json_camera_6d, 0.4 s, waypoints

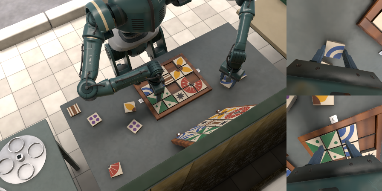R 59 -12 1350, 4 49 87, -41 -79 47, 70. L 444 -75 1409, 5 50 87, -77 -53 35, 55. Base. Camera 1220, -3 -50 -87
{"right": {"position": [0.059, -0.012, 1.350], "rotation": [-0.913, 0.372, -0.170, -0.407, -0.786, 0.467], "gripper": 0.070}, "left": {"position": [0.444, -0.075, 1.409], "rotation": [-0.632, 0.686, -0.360, -0.773, -0.532, 0.345], "gripper": 0.055}, "base": [0.000, 0.000, 0.000]}

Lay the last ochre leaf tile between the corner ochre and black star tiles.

{"right": {"position": [-0.049, 0.033, 1.339], "rotation": [-0.971, 0.226, -0.084, -0.237, -0.838, 0.491], "gripper": 0.070}, "left": {"position": [0.444, -0.075, 1.409], "rotation": [-0.633, 0.686, -0.360, -0.773, -0.532, 0.345], "gripper": 0.047}, "base": [0.000, 0.000, 0.000]}
